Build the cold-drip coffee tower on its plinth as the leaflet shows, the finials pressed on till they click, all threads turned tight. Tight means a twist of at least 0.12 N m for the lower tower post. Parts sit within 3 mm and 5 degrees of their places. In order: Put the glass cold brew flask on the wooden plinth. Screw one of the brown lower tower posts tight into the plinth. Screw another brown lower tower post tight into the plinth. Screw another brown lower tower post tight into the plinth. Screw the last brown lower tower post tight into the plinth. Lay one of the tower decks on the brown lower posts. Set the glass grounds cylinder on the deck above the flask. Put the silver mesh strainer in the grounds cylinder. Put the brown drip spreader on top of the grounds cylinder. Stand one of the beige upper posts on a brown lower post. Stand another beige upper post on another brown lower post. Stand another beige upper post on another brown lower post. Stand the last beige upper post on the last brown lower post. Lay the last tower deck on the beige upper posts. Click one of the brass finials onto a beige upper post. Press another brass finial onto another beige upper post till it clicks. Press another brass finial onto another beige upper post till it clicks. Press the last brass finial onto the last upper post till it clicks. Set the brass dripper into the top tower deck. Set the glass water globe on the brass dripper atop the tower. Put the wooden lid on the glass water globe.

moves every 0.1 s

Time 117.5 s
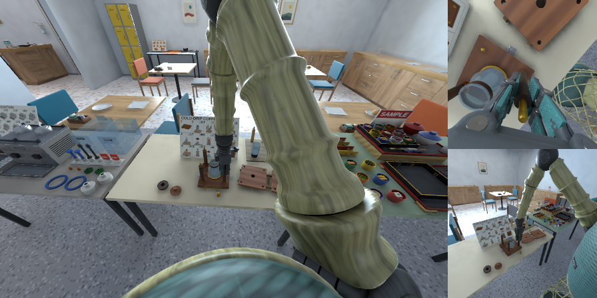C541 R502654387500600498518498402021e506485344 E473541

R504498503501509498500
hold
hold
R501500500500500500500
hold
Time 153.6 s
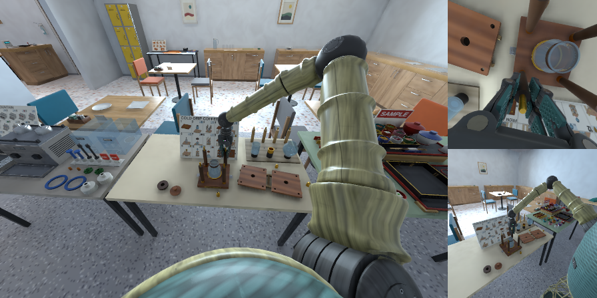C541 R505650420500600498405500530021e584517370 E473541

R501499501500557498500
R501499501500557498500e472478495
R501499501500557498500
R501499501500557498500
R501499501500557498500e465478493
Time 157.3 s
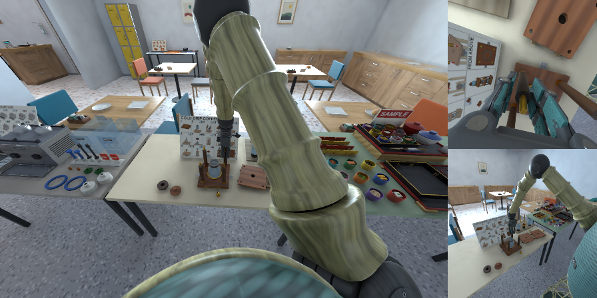C541 R505650420501600499495499400034e502495351 E473541

R501499501500449500500
R499500500500444501500
R499500499499444500500
R499499500499445500500
R499499500499444501500
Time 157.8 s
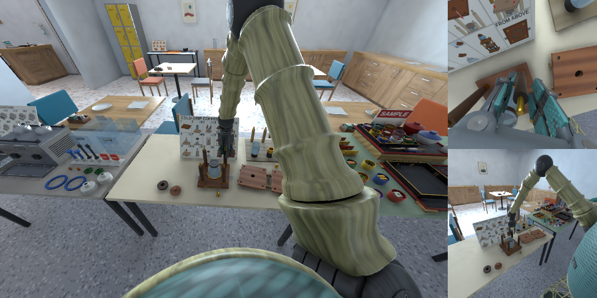C541 R505650420501600499581499441034e520492356 E473541

R500500500500444501500
R500500500500445501500e540504511
R499500499500444500500
R499500499500444500500
R499500499499444500500
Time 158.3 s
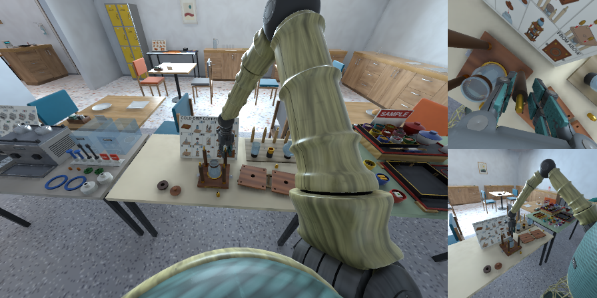C541 R506650420500600499591500542034e541494361 E473541

R499500499499445500500e542513510
R500500499500445501500
R500500499500444501500
R499500499500445501500
R499500500500445500500
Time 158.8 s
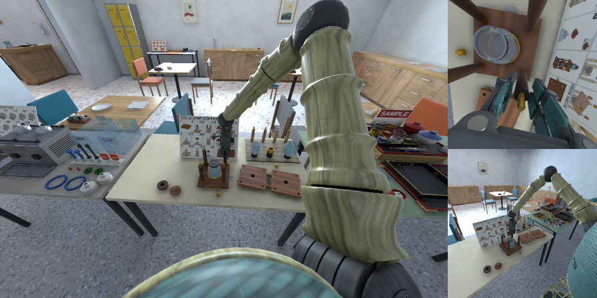C541 R505650420500600499510501599034e562502366 E473541

R499500500500444500500
R499500499500444501500
R500500499499444501500e532523507
R500499499500444500500
R500500500500444501500e526521505
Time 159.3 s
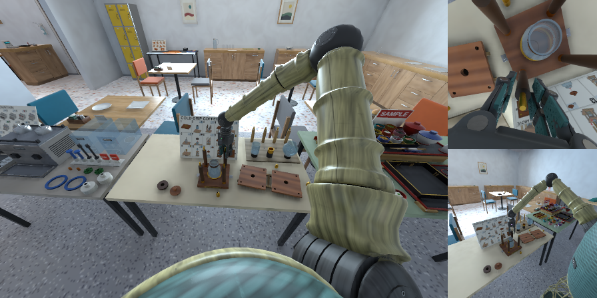C541 R505650420501600499419501559034e578513369 E473541

R499500499500444501500
R499500499500445501500e521520503
R499500499500447500500
R500500500500456500500
R499499500500468501466e511511501
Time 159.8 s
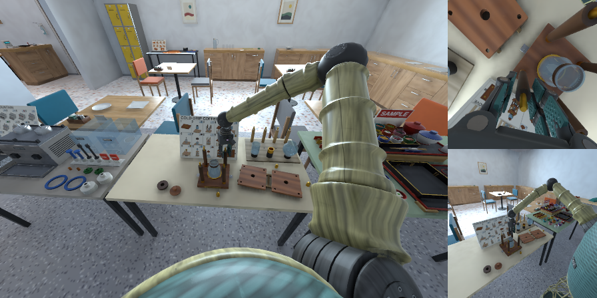C541 R505650420501600499406501466034e588522371 E473541

R499500499500491500500
R500500499500517500500
R500499500500537500500e491490499
R500499500500549499500
R501499500500555499500e483483497
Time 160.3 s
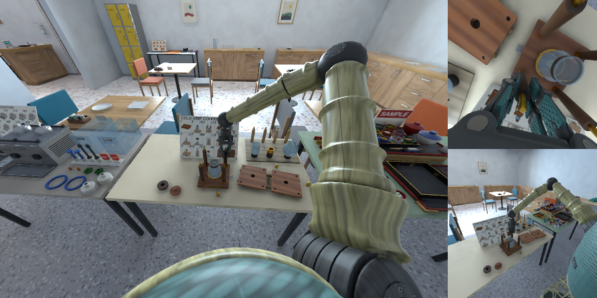C541 R505650420500600498400500500021e585519371 E473541

R500499500500556499500
R501499500500556499500
R501499500500556498500e474478496
R501499500500556498500
R501499501500557498500
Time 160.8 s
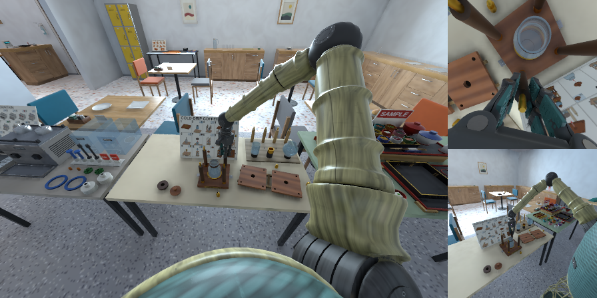C541 R505650420500600498441501580021e574509369 E473541

R501499501500557498500e466479493
R501499501500556498500
R501499501500556499500
R501498501500556499500
R501498501500557498500
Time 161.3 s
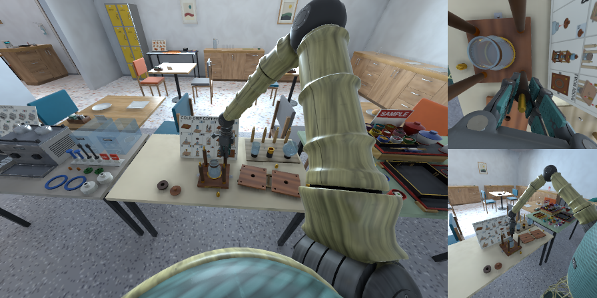C541 R505650420499600499550502587021e556499365 E473541

R502498502500556498500e459486491
R502498502500556498500
R502498502501556498500
R502498502501556498500
R502498502501557498500e459493489
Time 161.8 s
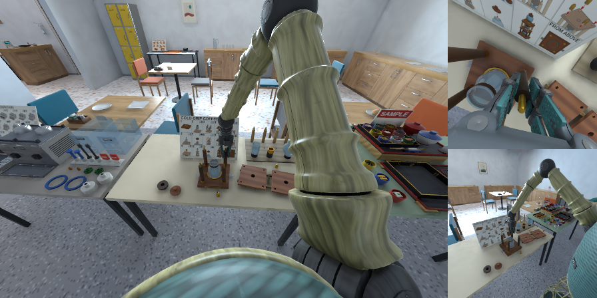C541 R505650420499600498600501501021e536493360 E473541

R503498502501556498500
R503498502501556498500
R503497503501557498500
R503497503501556498500
R504497503501556498500
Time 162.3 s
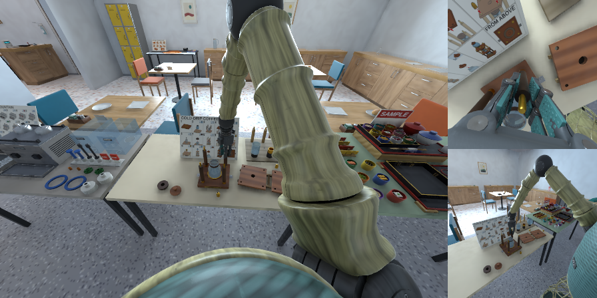C541 R505651420499600498550499414020e516493355 E473541

R504497503501555498500
R504497503501548498500e463505488
R504497503501537497500e470505490
R504497503501522498500e480503493
Re489501495
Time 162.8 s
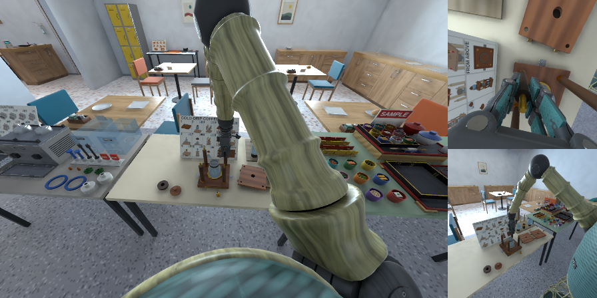C541 R505651420499600498477498403021e501495351 E473541

hold
hold
R501500500500500500500
hold
hold
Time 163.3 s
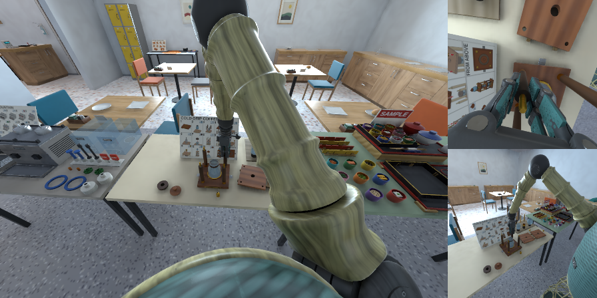C541 R504651420499600498475498403020e500496351 E473541

R501500500
R500500500500500500500
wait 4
R500500500500500500500
hold
hold
hold
R502498501501486499513
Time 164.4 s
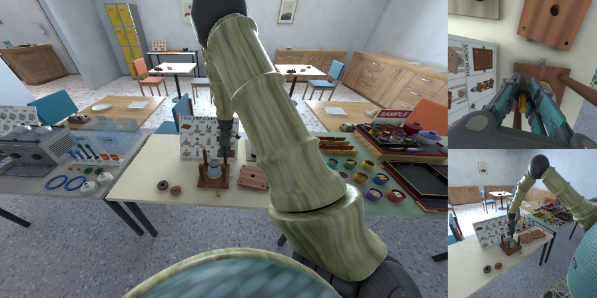C541 R504651420499600498474498403020e500496351 E473541

R504497502501471498500
R504497502501458499500
R501499501500449500500
R499500500499445501500
R499500500499445501500
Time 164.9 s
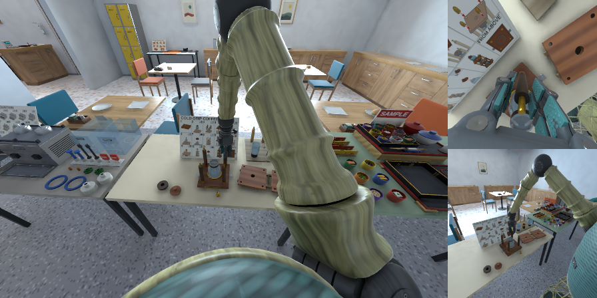C541 R505650420500600499551499414034e514493355 E473541

R499500500500445500500
R499500499500444500500
R499499499499444500500e541502511
R499499500499445501500
R500500500499445501500
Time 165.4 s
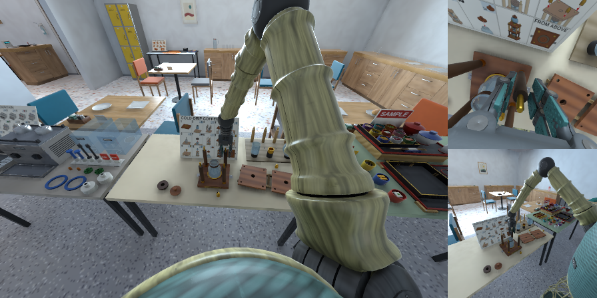C541 R506650421501600499599499490034e535493360 E473541

R500501499500445500500
R499500499500445500500
R499500499500445501500
R500500499499444501500
R500500499499445500500
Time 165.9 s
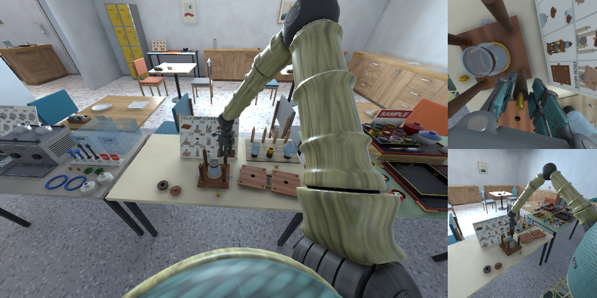C541 R506650420500600499551501586034e554499365 E473541

R499500500500444500500e539518509
R498500499500444501500
R499500499500445501500
R500500499500445501500
R499500499500444501500
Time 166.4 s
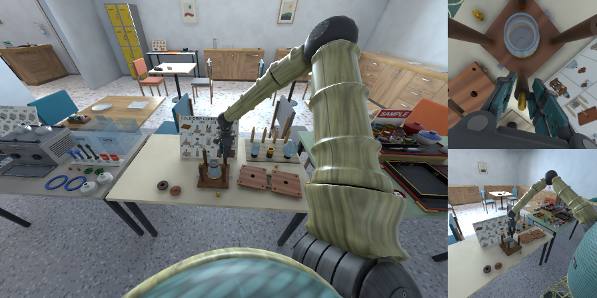C541 R505650420501600499451501587034e573509368 E473541

R499500499500444501500e528522505
R500500499500445500500
R500500500500446500500
R499499500500455501500e518517503
R499500499500469501466
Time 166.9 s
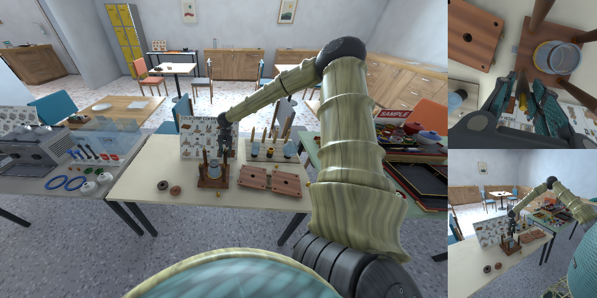C541 R505650420501600499400501508034e585519370 E473541

R500500499500493500500
R500500500500518500500
R500499500500537499500e489489498
R500499500500548499500
R501499500500552499500
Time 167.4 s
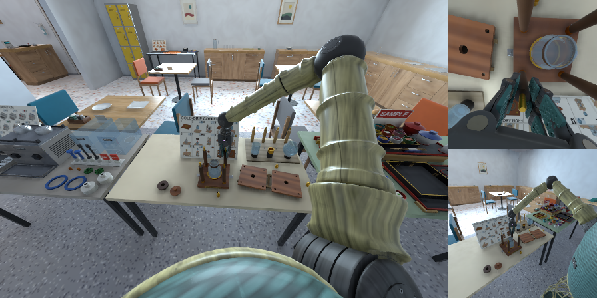C541 R505650420500600499406501533021e582516370 E473541

R500499500500553499500e477481496
R501499501500553498500
R501499501500552498500
R501499501500552499500
R501499501500553499500e469482494
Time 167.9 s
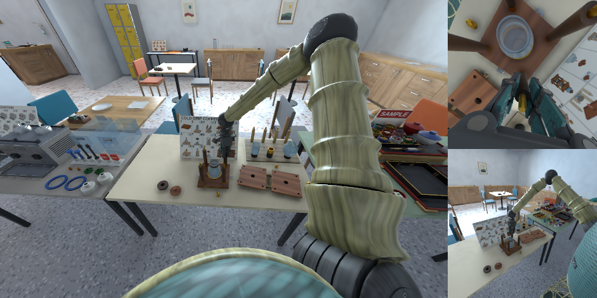C541 R505650420499600499483501599021e569506368 E473541

R501498501500552498500
R501498501500552498500
R501498501500553499500
R501498501500552499500
R502498502500552498500e463487491
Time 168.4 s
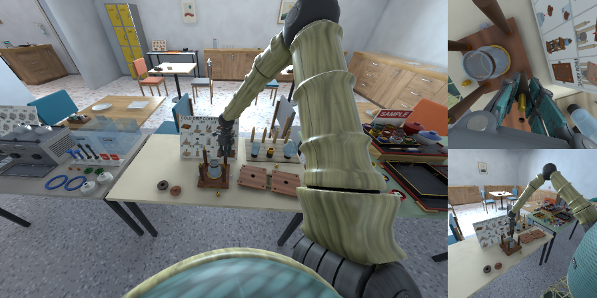C541 R505650420499600498572502569021e551497364 E473541

R502498502500552498500
R502498502501553498500
R502498502501550498500
R502498502501540498500
R502497502501528498500
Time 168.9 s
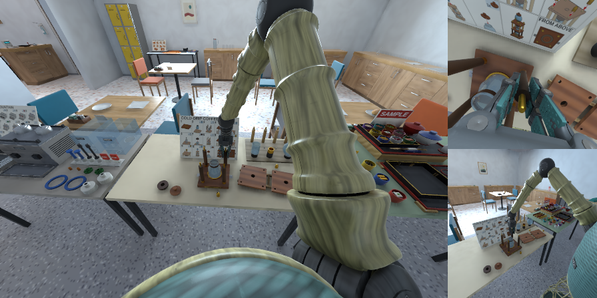C541 R505651420499600498599501487021e534493360 E473541

R503497502501522499500
R503497502501521499500
R503497502501521499500
R503497502501522498500e484498495
R503497503501521498500
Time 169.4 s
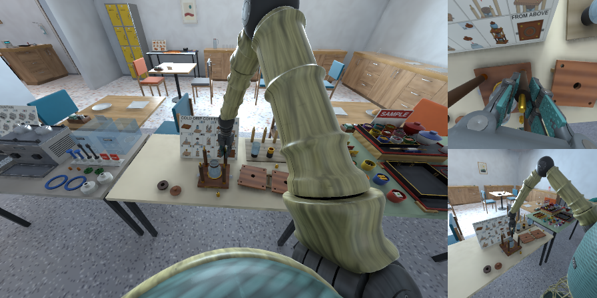C541 R505651420499600499586500449021e526493358 E473541

R503497503501521499500
R503497503501521499500
R503497503501520499500
R503497503501516498500
R500500500500499500500
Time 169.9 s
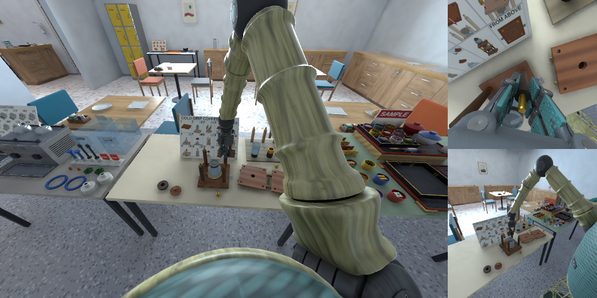C541 R505651420499600499564499423021e520493356 E473541

hold
hold
hold
hold
R501500500500499500517
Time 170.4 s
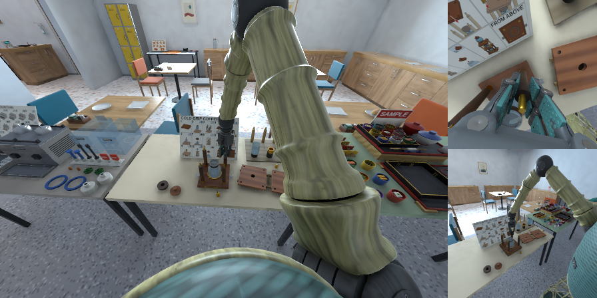C541 R505651420499600498568500426021e521493357 E473541

hold
hold
hold
hold
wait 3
R500499499
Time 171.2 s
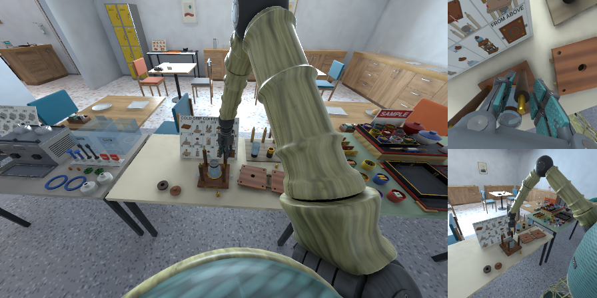C541 R505651420499600498568500427038e521493357 E473541

hold
hold
R500490500
R500479500
R500465500
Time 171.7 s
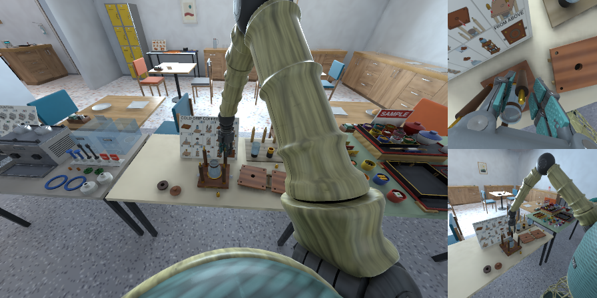C541 R505645420499600499568500427038e521490354 E473541

R500457499
R502460498
R508470496
R521483491497498502500
R534493485494494506540
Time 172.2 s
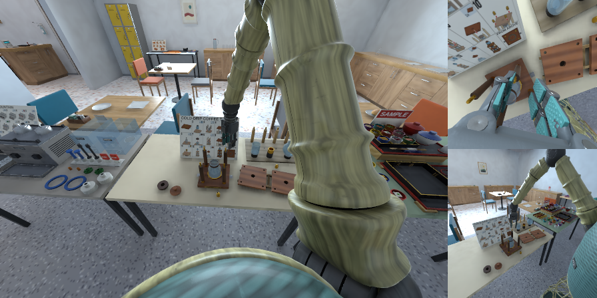C541 R510629418498600498569500428038e528478345 E473541

R545505480490490509540e558500510
R550514477487488511540e555509514
R550521476485486511500e562520520
R549525476484486511500e568528523
R550531476483486510500
